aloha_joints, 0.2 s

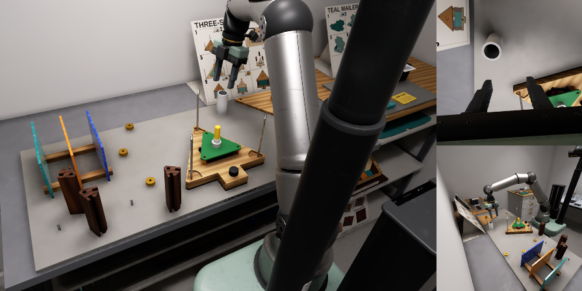R joints 13 33 -6 75 13 79 53, 595 -127 159, -5 19 -98, -96 -27 0, 54. Torso joints 462. Base. Camera -210 366 660, 66 -40 -63, -48 -88 6
[0.222, 0.571, -0.104, 1.312, 0.221, 1.375, 0.932, 0.49, 0.462, 0.000, 0.000, 0.000]

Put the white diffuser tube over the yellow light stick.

[0.180, 0.638, -0.138, 1.254, 0.134, 1.284, 0.951, 0.49, 0.462, 0.000, 0.000, 0.000]
